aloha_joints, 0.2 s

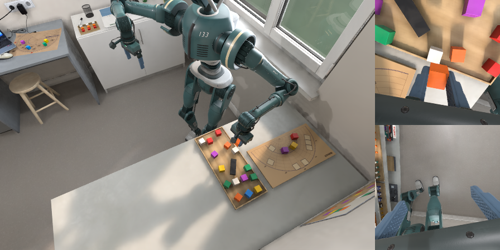R joints 103 62 -87 127 -76 98 -114, 347 -229 355, 0 0 -100, 0 -100 0, 110. L joints -41 46 28 126 52 -92 -1, 228 425 102, 1 0 -100, -17 -98 0, 29. Torso joints 484. Base. Camera 763 606 1050, -37 -40 -83, -70 72 -3
[-0.709, 0.806, 0.481, 2.193, 0.910, -1.607, -0.014, 0.26, 1.798, 1.078, -1.517, 2.212, -1.330, 1.707, -1.988, 1.00, 0.484, 0.000, 0.000, 0.000]

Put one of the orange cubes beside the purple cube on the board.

[-0.856, 0.724, 0.651, 2.160, 0.930, -1.563, -0.132, 0.17, 1.798, 1.077, -1.516, 2.212, -1.330, 1.707, -1.987, 1.00, 0.484, 0.000, 0.000, 0.000]
